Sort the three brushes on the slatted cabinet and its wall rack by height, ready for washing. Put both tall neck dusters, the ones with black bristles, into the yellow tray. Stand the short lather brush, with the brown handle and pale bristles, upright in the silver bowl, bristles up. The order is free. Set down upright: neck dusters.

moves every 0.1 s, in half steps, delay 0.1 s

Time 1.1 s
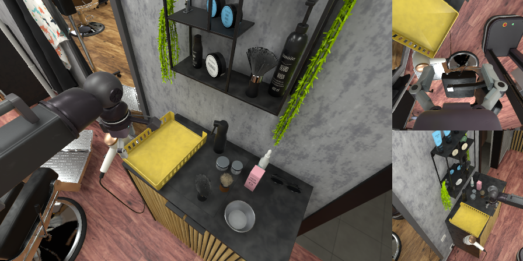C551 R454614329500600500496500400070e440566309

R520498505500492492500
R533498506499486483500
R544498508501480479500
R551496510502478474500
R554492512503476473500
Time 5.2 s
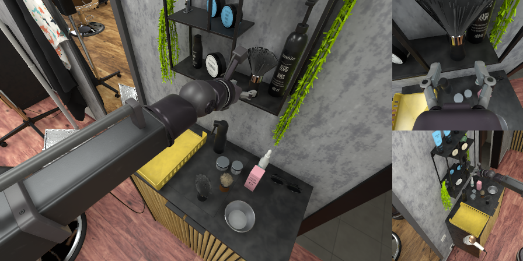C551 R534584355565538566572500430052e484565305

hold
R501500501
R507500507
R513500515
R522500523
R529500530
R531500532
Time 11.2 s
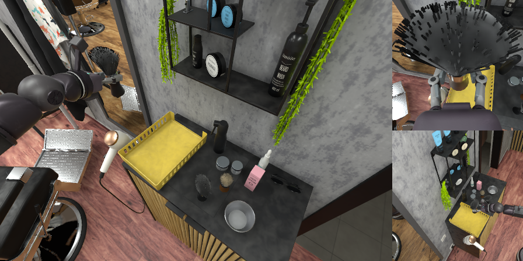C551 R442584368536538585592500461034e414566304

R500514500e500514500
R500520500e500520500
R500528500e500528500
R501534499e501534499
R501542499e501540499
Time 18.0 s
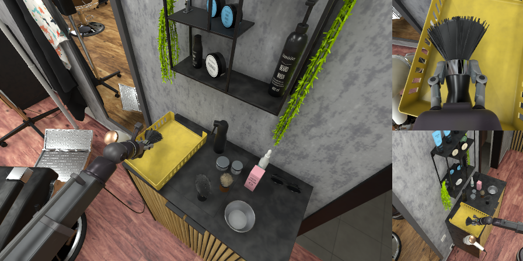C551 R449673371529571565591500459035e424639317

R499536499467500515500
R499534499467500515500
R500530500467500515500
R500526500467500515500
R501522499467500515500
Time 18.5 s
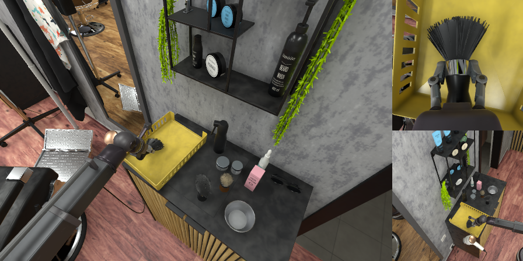C551 R449683371518590539591500459035e429639329

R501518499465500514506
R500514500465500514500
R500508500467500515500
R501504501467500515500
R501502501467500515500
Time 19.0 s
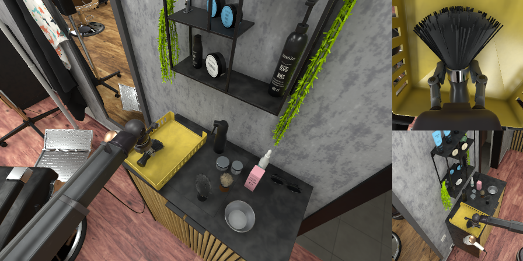C551 R449687370504599509591500459035e436638344

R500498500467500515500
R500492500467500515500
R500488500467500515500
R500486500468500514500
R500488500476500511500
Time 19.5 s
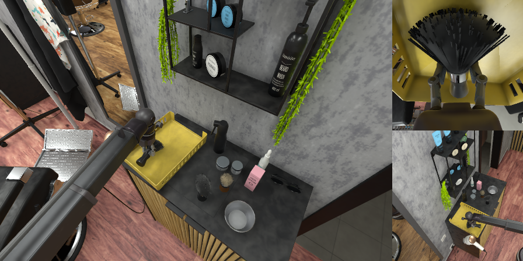C551 R449686370490597478591500459035e442638359

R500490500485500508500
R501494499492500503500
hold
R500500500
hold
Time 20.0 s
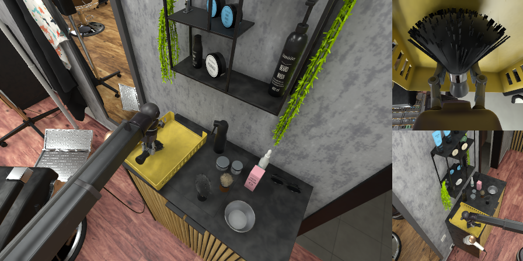C551 R449684370485593465591500459035e445638365

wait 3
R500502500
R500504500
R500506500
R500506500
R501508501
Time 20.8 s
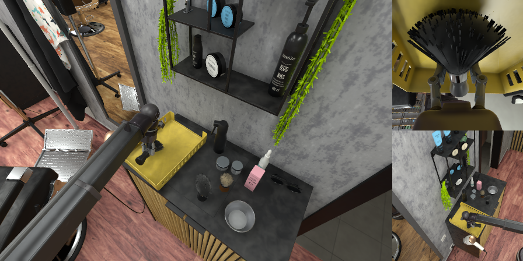C551 R449685370485593466591500459035e445640365

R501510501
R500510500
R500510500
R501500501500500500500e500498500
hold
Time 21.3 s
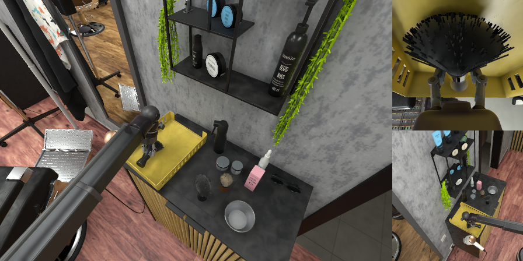C551 R449687370485593466591500459035e445642365

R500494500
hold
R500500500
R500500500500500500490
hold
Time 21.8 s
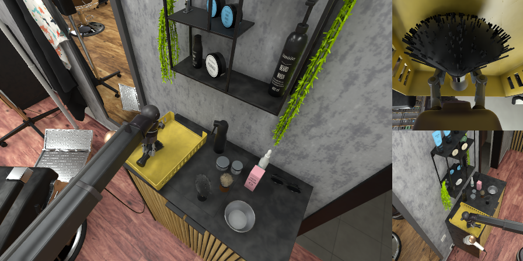C551 R449686370485593466591500459035e445641365

hold
hold
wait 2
R501496499
R501486499e500486500
R500470500e500470500
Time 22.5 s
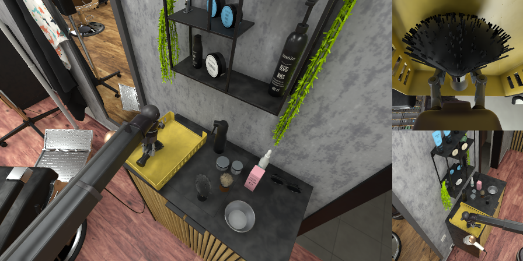C551 R449685370485593466591500459035e445640365

R500454500e502460504
R500444500e503456506
R500442500e503456506
R500444500e502456504
R500446500e501456501
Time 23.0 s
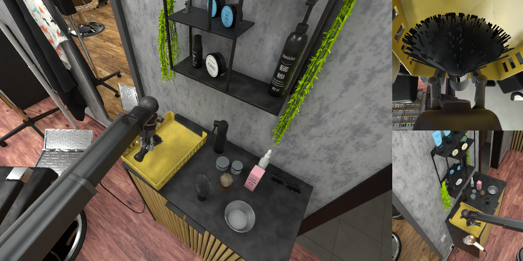C551 R449673370484592465591500459035e445628365

R500454500e500456497
R500468500e498466496
hold
hold
hold
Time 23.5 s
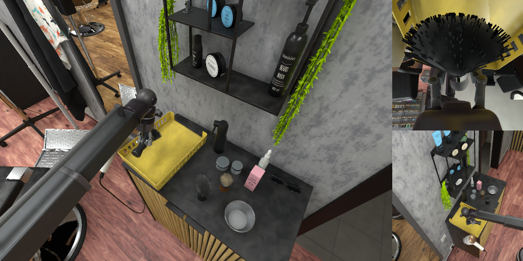C551 R449666370485593466591500459035e445621365

hold
hold
R499504499506500497500
R499508499514500494500
R496512496522500491500
R496512496528500488500
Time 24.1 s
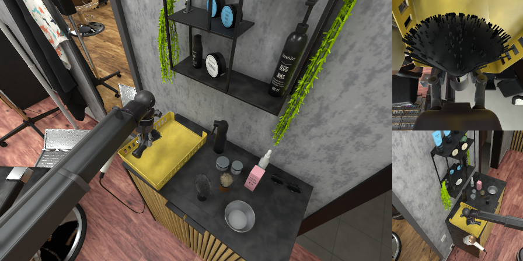C551 R448668370489596475591500459035e443621360

R494512497531498485500
R494508497532498486500
R494504497532500486500
R494500497532500486500
R494496497532500486500
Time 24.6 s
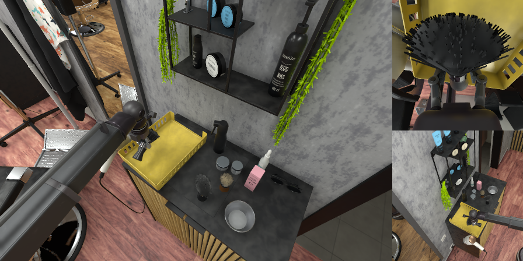C551 R447670369502600504591500459035e435621345

R494492497532498486500
R494488497532498486500
R493486496532500486500
R494482497532500486500
R494478497532500486500
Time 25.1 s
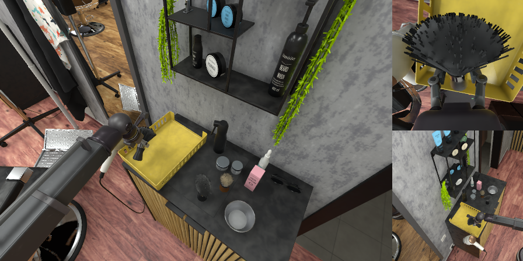C551 R445667369515593533592500460035e427621330

R494474497532500486500
R494470497532498486500
R494466497532498486500
R494464497532500486500
R494462497531500488500
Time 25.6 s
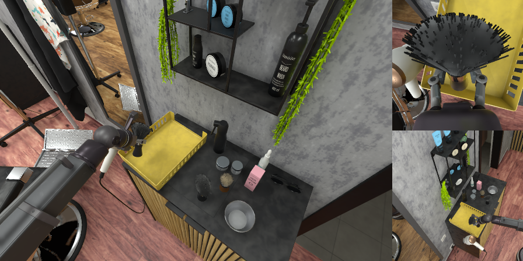C551 R444660368524579557592500461035e422621319

R494458497531500488500
R494454497532500486500
R496452496532498486500
R496454496532498486500
R494456497529500489500
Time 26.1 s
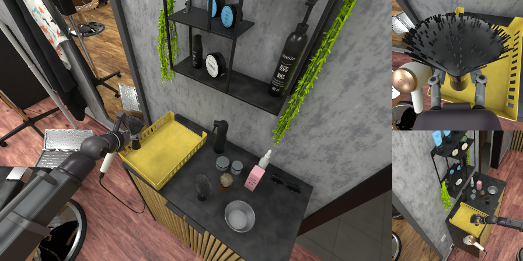C551 R442647367533553578592500461035e416621307

R496464499522500491500
R497474500514500494500
R499488499
R500496500501500499500
hold
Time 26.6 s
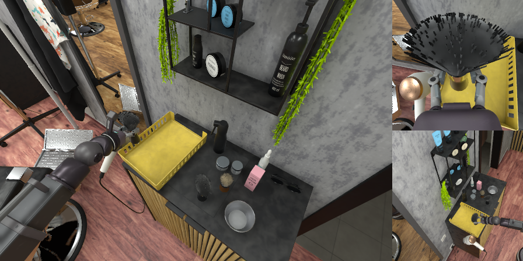C551 R441641367535542584592500461035e414621304

R500500500
hold
R501508499e501508499
R501520499e501522499
R500536500e500534500
R500546500e501542501
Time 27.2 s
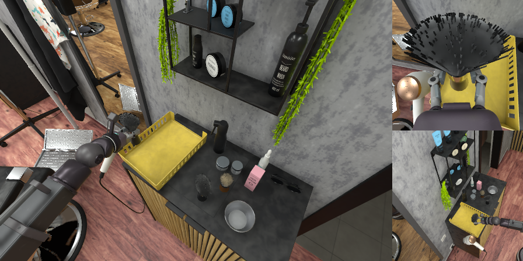C551 R441644367535541584592500461035e414623304

R500556500e502546504
R500554500e503544503
R500552500503500500500e501544501
R500552500e501544501
R500550500e501544501
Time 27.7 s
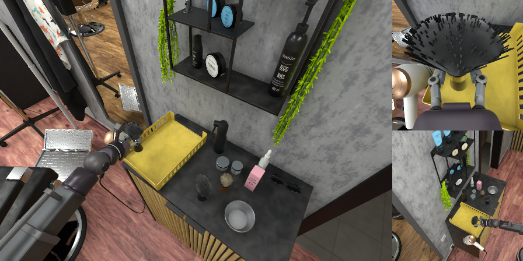C551 R441659367535543583592500461035e414638304

R500550500e500544500
R500550500e500544500
R500550500e500544500
R501546499e500544500
R501536499e500544497
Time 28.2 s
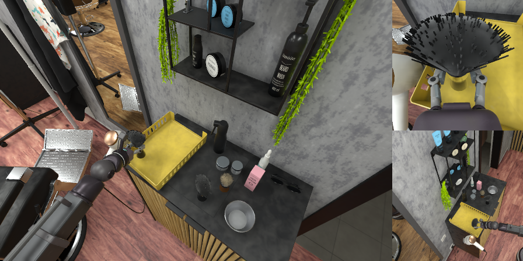C551 R441670367535543583592500461035e414648304

R500522500e500526497
R500506500
hold
hold
hold
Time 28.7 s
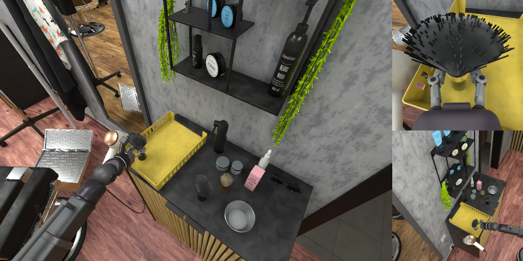C551 R441674367535541584592500461035e414654304

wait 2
R500502500
hold
R500504500
R500506500
R500508500
R500508500
R501508499
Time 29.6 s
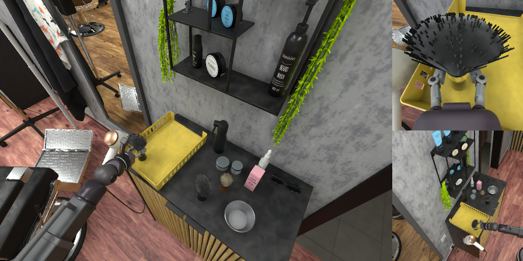C551 R441675367535541584592500461035e414655304

R501508499
R500508500
R500510500
R500500500e500498500
hold
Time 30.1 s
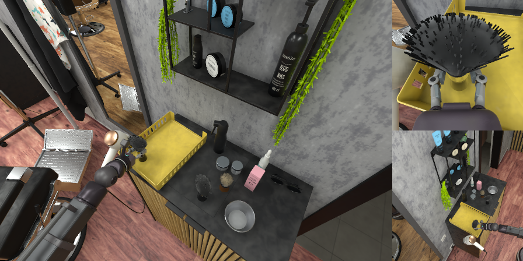C551 R441677367536540585592500461035e414657303

hold
hold
hold
R501500501500500500515
hold
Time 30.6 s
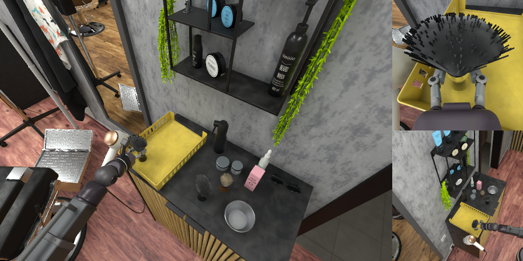C551 R441677367535541584592500461035e414657304

hold
hold
hold
hold
R498498496
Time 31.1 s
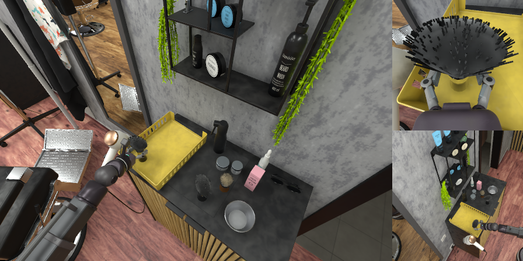C551 R441677367535541584592500461050e414657304

R495498487
R491494475503500500500
R485490461506500497500
R481486453507500496500
R480486454508500497500
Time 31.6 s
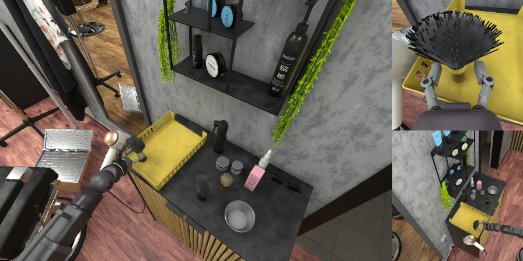C551 R438675359536538585592500461050e410657295

R485486461507500498500
R489490473506500497500
R494494483
hold
hold
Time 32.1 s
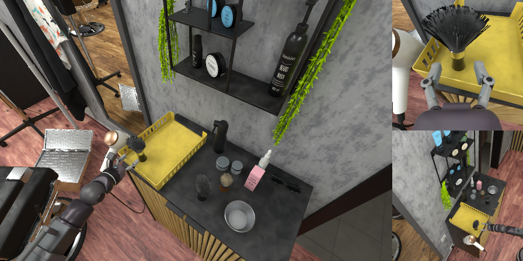C551 R435673353537533587592500461050e407657288

hold
hold
hold
hold
R500498500
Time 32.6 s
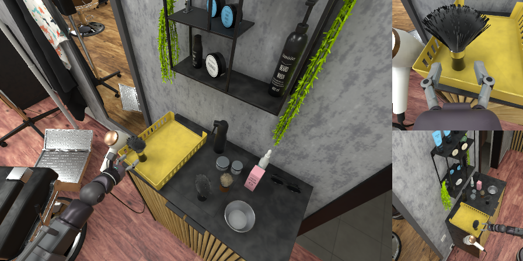C551 R435673353537533587592500461050e407657288

R500490500e500492500
R500484500e500484500
R500486500e500486500
hold
hold
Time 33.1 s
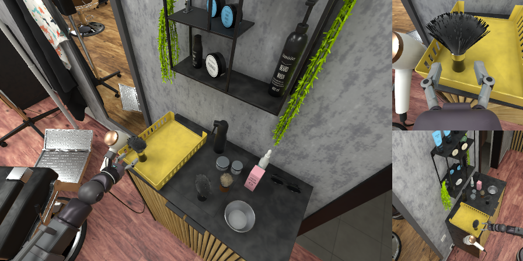C551 R435670353537533587592500461050e407654288

hold
hold
hold
hold
hold
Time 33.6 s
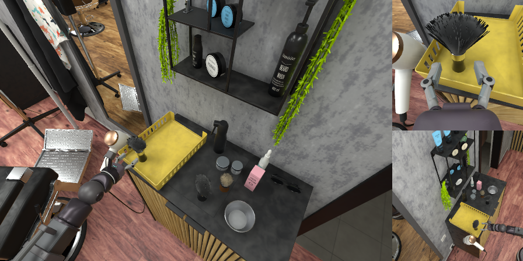C551 R435670353537533587592500461050e407654288

R508500491501502501503
R518502481500504503500
R530504468499506501500
R542506458497508500500
R558506444496512502500
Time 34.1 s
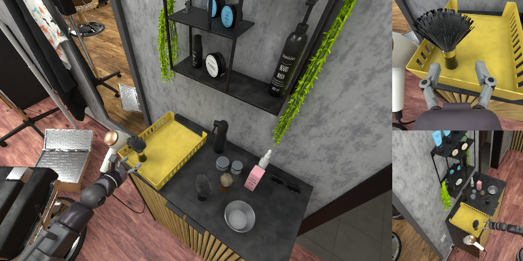C551 R440671348539534585591500458053e409654285

R569508435497516503500
R571508430497516503500
R571510430496516502500
R573510431494516503500
R573508431494516503500
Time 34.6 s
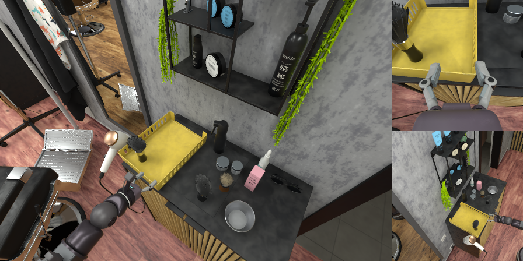C551 R458673330549538578584501446053e419654272

R574508430494518503500
R573508428496518502500
R571508430496516502500
R570510434496516504500
R569510450496514504500
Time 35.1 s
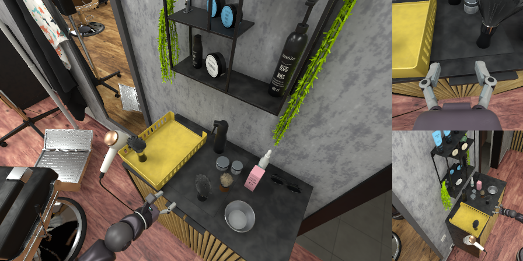C551 R478675311559543568576500434053e431654260

R567510469494512503500
R559512492493508504500
R547512511495506506500
R532510516496502504500
R519506515
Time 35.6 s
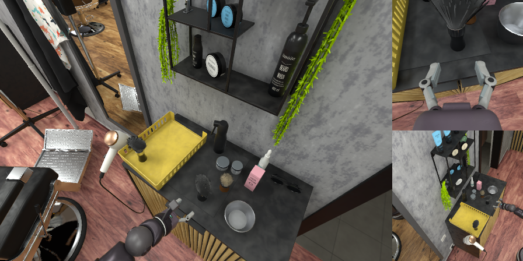C551 R494678307562550561570501429053e446654260

R509502508
hold
hold
hold
R507500507499500501500
R515502516
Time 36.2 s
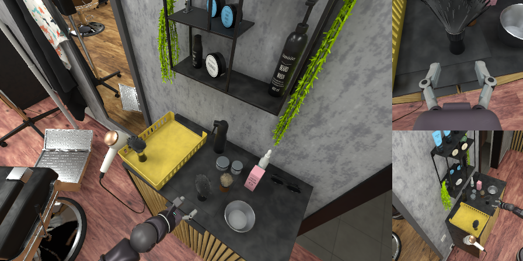C551 R495679308562550561570501429053e447655261

R525502529499500501500
R531504537499500501500
R532504536
R529502530
R526500527500500500500
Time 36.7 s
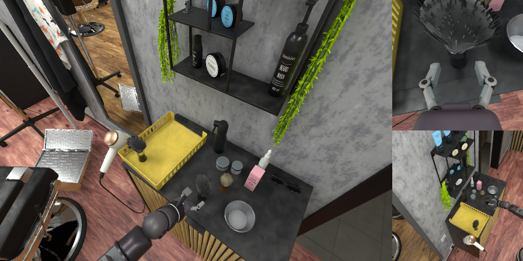C551 R503679316561552560570501429053e454654269

R526500527
R522500520
R515500514
R507500507
hold
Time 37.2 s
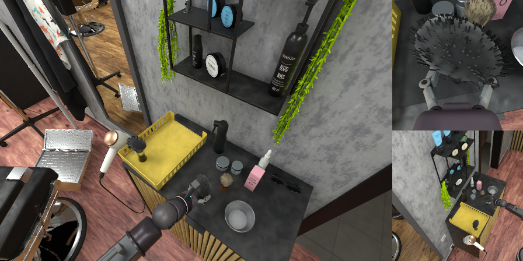C551 R508679322561552560570500429053e460654275

R500500500500500500460
R500500500500500500460
R500500500500500500460
R500500500500500500460
R500500500500500500464
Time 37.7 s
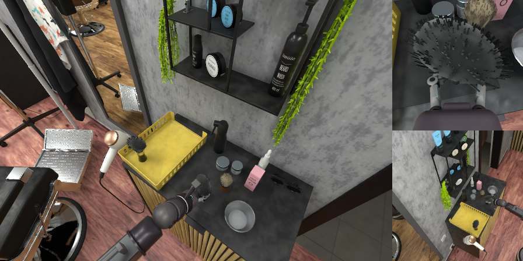C551 R508679322561552560570500429035e460654276

R500500500
hold
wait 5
R497490497504500496500
R494480495510500490500
R490464490516500482500
